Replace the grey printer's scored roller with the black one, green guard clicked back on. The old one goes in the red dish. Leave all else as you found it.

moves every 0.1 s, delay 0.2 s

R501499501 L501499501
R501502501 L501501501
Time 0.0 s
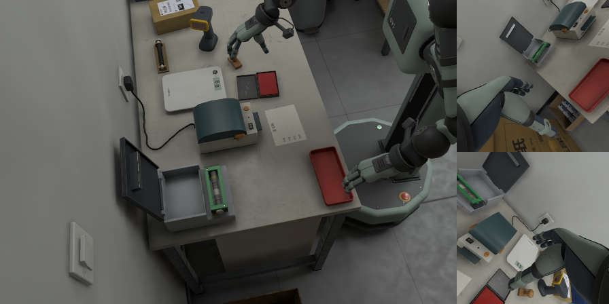C559 R496715458500600500401500488081t513490603i518589604m503590605r489590602e558650515 L565731362500600499599500512081t513510603i518411604m503411605r489410602e593635405

R501508502e499509499 L501508501e499509500
R501516502e500518500 L501516501e499518501
R501522501e499524499 L501522501e499524500
R501526501e498525499 L501526501e497525497
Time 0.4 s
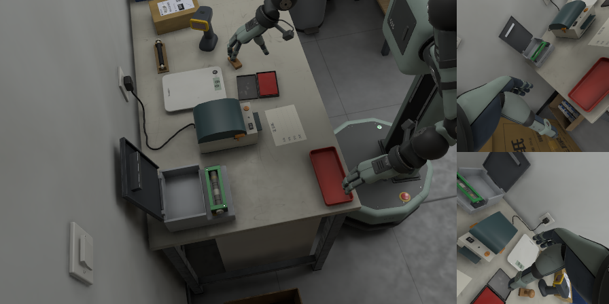C559 R496720458500600500401500488081t513490603i518589604m503590605r489590602e558654515 L565736362500600499599500512081t513510603i518411604m503411605r489410602e593639404

R501525501e498524499 L501525502e498524496
R501522501e499523499 L501522501e499522499
R501521501e499523499 L501521501e499522499
R501520502e499522499 L501520501e499522500
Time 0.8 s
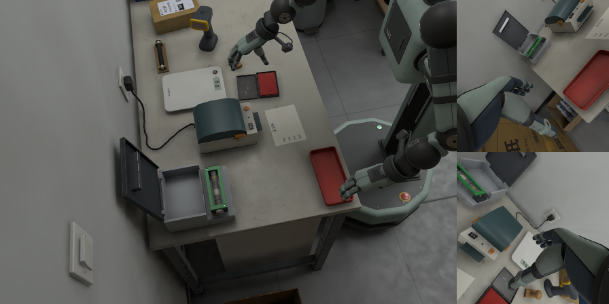C559 R496730457500600500401500488081t513490603i518589604m503590605r489590602e558663515 L565746362500600499599500512081t513510603i518411604m503411605r489410602e592648403

R501520502e499522499 L501520502e499522500
R501519501e500521499 L501518501e499521502
R501514501e502520499 L501513501e501519505
hold
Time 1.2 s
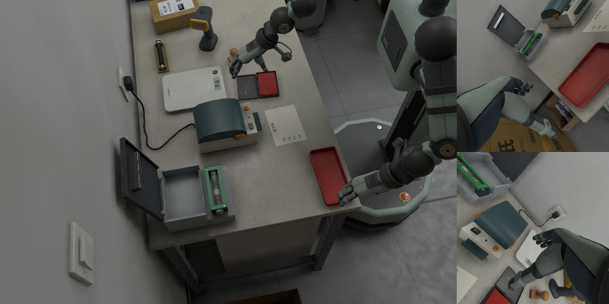C559 R496740458500600500401500488081t513490603i518589604m503590605r489590602e558672515 L565755362500600499599500512081t513510603i518411604m503411605r489410602e592657404

hold
hold
hold
hold
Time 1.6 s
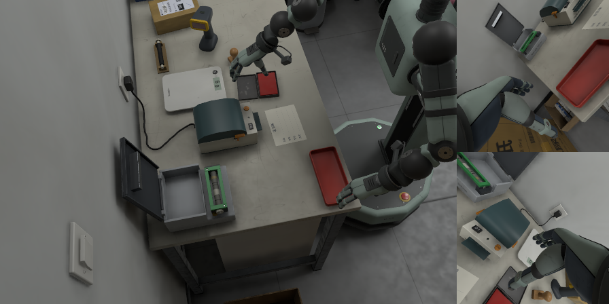C559 R496740458500600500401500488081t513490603i518589604m503590605r489590602e558675515 L565756362500600499599500512081t513510603i518411604m503411605r489410602e593660405

R498505502500499502500t500502501i500498501m500498500r500498500 L495500506t500499501i500502501m500502500r500502500
R496509504499498505500t500505501i500495501m500495500r500495500 L491500510t500496501i500505501m500505500r500505500
R495511505499498505500t500508501i500492501m500492500r500492500 L493500508m500505500r500505500
R496510504499498505500t500510500i500491500m500490500r500490500 L497499504t500493502i500502501m500501500
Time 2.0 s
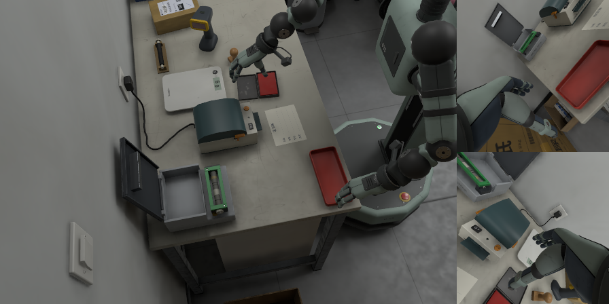C559 R495743458496600500401496486080t513493604i518585605m503586605r490586602e558675516 L562756364500600499599500511081t513508604i518415605m503414605r490414602e592660407

R498506502t500510500i500490500m500489500r500490500 Lt500485502i500506501m500503500
Rt500510500i500490500m500489500r500489500 Lt500499500i500501500m500501500r500501500
Rt500506500i500495500m500490500r500490500
Rt500505500i500496500m500495500r500495500
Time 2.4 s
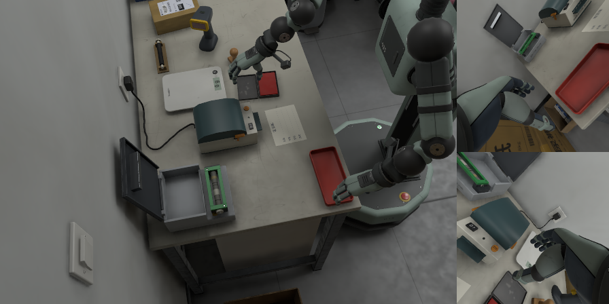C559 R494745459493600499401493485058t513504604i518574605m503574605r490575602e556676517 L562756364500600499599500512068t513498606i518419606m503416605r490415602e591660407

Rt500505500i500496500m500496500r500497500
Rt500513499i500493499m500497499
R502499502t500501500i500499500m500499500 L502499502
Rt500504500i500497500m500498500 L502498502
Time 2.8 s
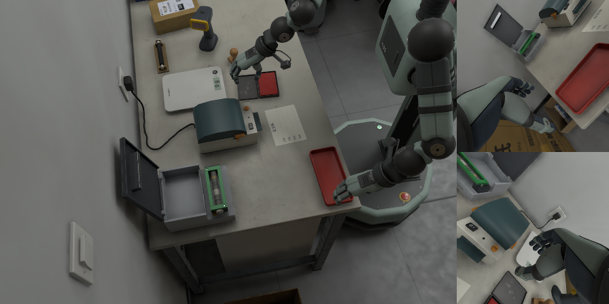C559 R494745459493600499401493485040t513514604i518567605m503567605r490569602e556676517 L562756364500600499599500512076t513505605i518417605m503416605r490416602e591660407

Rt500496500i500501500m500500501
hold
Rm500501500
R501499501
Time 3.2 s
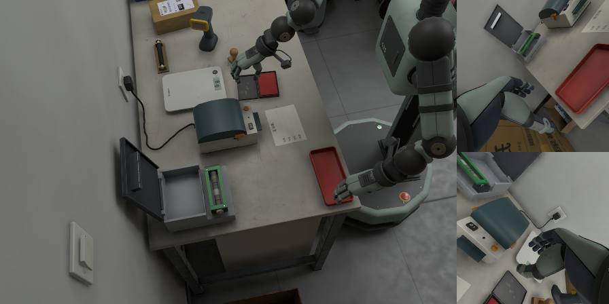C559 R494745459493600499401493485043t513511604i518567605m503567606r490569602e557676518 L562756364500600499599500512076t513505605i518417605m503416605r490416602e591660408

B500502500
B500510500
B500521500
B500532500
B500541500
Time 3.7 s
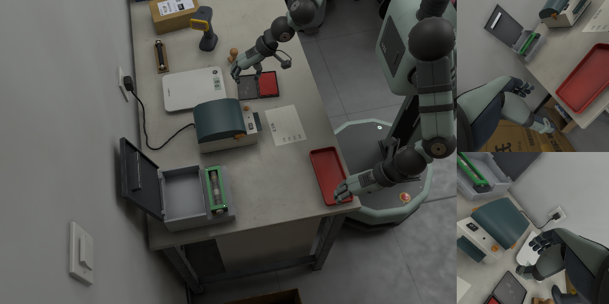C559 R494745456493600499401493485044t513511604i518567605m503568605r490569602e557676514 L563755362500600499599500511076t513505605i518417605m503416605r490416602e592660404

B500549500
B500555500
B501560500
B501561500
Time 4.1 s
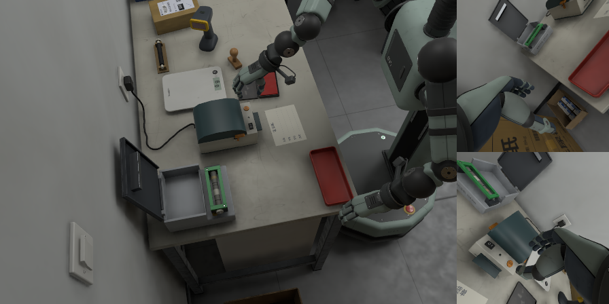C559 R496745439493600499401493485044t513511604i518567605m503568605r490569602e559676494 L565756344500600499599500512076t513505605i518417605m503416605r490416602e594660384

B500560500
B500557501
B500553500
B500546500
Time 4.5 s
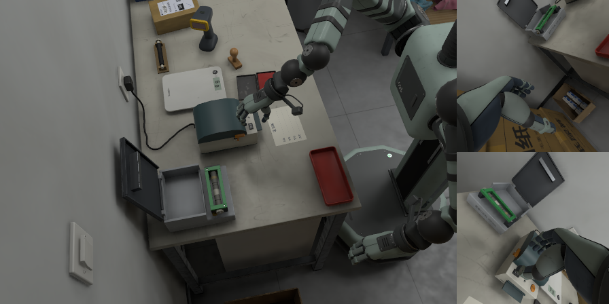C559 R499745412493600499401493485044t513511604i518567605m503568605r490569602e562676469 L567756318500600500599500512076t513505605i518417605m503416605r490416602e597660359

B500538500
B500528500
B500517500
B500507500
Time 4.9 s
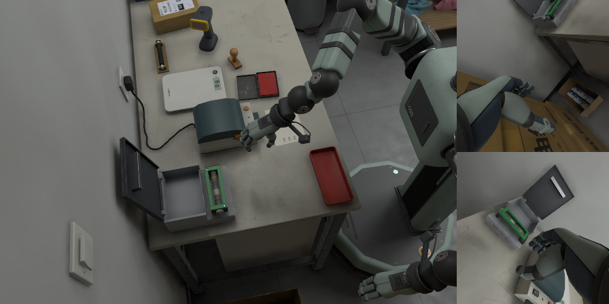C559 R501745393493600499401493485044t513511604i518567605m503568605r490569602e564676452 L570756298500600500599500512076t513505605i518417605m503416605r490416602e599660342

hold
hold
hold
hold
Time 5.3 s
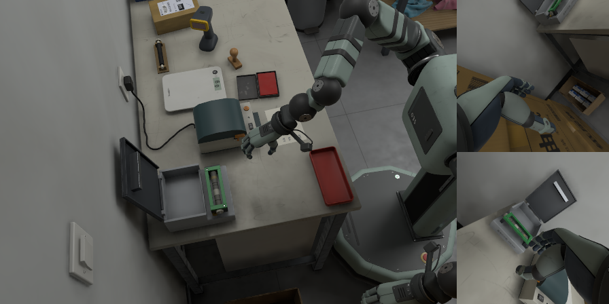C559 R501745392493600499401493485044t513511604i518567605m503568605r490569602e564676451 L570755297500600499599500512076t513505605i518417605m503416605r490416602e599660341

hold
hold
hold
R501501502 L499498503
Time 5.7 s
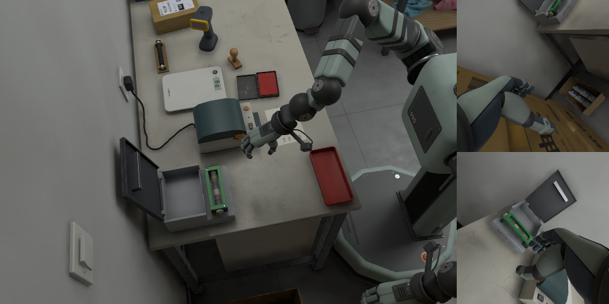C559 R501745391493600499401493485044t513511604i518567605m503568605r490569602e564676450 L570756297500600500599500512076t513505605i518417605m503416605r490416602e599660340

R502510504499499504500 L491496507500500501500
R502521506499497508500 L480492512
R497533510497495512500 L468487520499500502500
R489540512496494514500 L459484526499499503500
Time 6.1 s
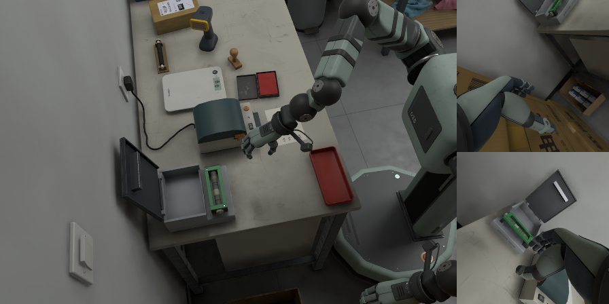C559 R502749392487599498402487483044t513511604i518568605m503568605r490569602e563677452 L566754299499600500599501512076t513505605i518417605m503416605r490416602e598660344

R479540513496493516500 L455483529500499503500
R472534512496494516500 L455483527500500503500
R474526509496495514500 L455484526499500503500
R479518506496496510500 L455483527499499504500
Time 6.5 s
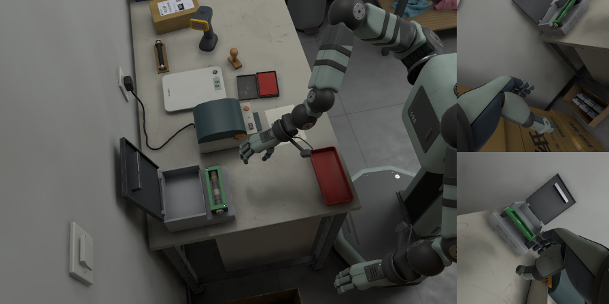C559 R493765397467594491409465475044t513511604i518568605m503568605r490568602e556686456 L547748311496600499599504512076t513505605i518417605m503416605r490416602e593661359

R489508504498498506500 L455483528500499504500e498505524
L455483527500500503500e506499511
L456482526500500503500e509495502
L456482526499499504500e507495497
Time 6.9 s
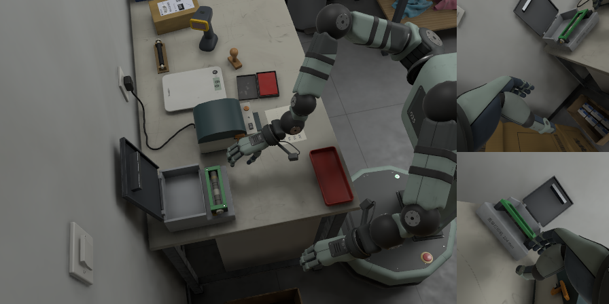C559 R486770399458590487414456474044t513511604i518568605m503568605r490568602e553691458 L527741323491600498599509513076t513505605i518417605m503416605r490416602e593663370

L454483527499499504500e502497493
L454483528499500504500e497500490
L454483528500500504500e491503490
L455483527500500504500e486507493
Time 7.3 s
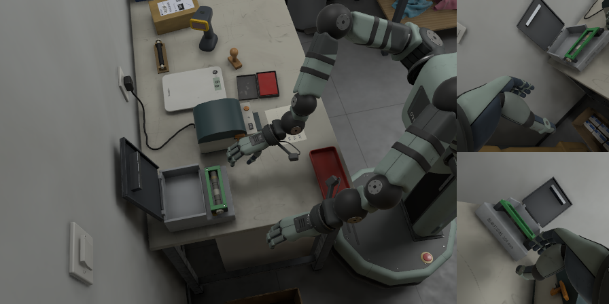C559 R487770398458590487414456474044t513511604i518568605m503568605r490568602e553691458 L508734334487599497598514513076t513505605i518417605m503416605r490416602e595661368

L455484528499500503500e480512498
L455487529499499503500e478515497
L457495532
L461505535e471524501
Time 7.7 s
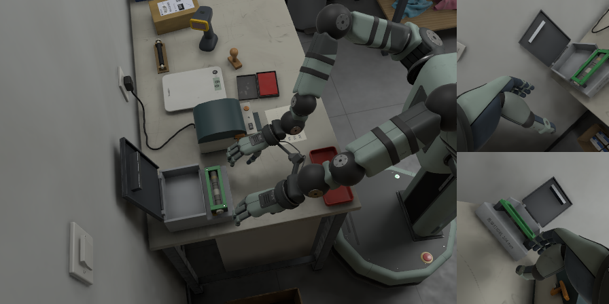C559 R487770398458590487414456474044t513511604i518568605m503568605r490568602e553691458 L491728345483599497598517514076t513505605i518417605m503416605r490416602e588665366

L467518538501500497500e469529502
L473527538502500493500
L479535537502500491500
L484539536501500491500
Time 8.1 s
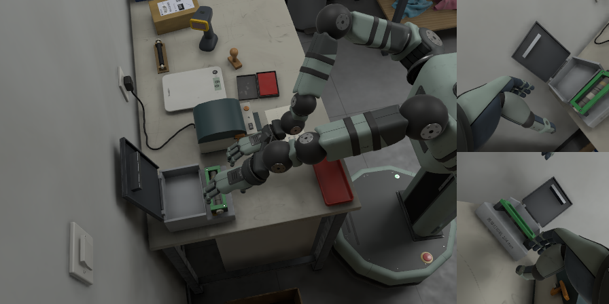C559 R486770398458590487414456474044t513511604i518568605m503568605r490568602e553691458 L475732360486599498598515515076t513505605i518417605m503416605r490416602e577676367

L488543531501500493500
L491544525501500494500
L496540514
L499532505
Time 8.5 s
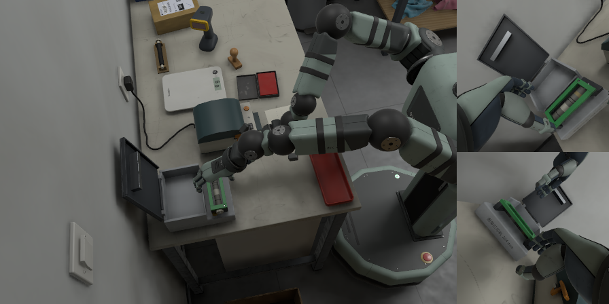C559 R486770399458590487414456474044t513511604i518568605m503568605r490568602e553691458 L468752376499600500599501515076t513505605i518417605m503416605r490416602e566693371

R501499500 L501517500
hold
hold
hold
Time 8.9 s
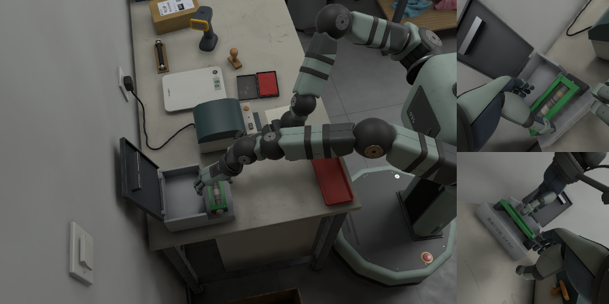C559 R486770398458590487414456474044t513511604i518568605m503568605r490568602e553691458 L467761378500600500599500515076t513505605i518417605m503416605r490416602e564697372

hold
hold
L502499499
R502499498 L503499498
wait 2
